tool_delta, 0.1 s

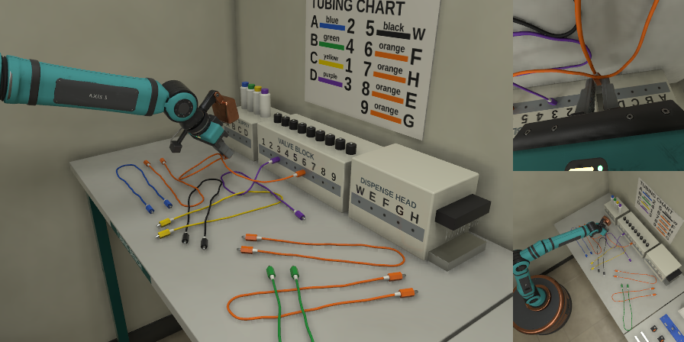R -100 471 1160, 46 78 42, -67 0 74, 13. Camera 1384, -1 42 91, 100 3 0

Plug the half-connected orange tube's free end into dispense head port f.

R495499492500500500487
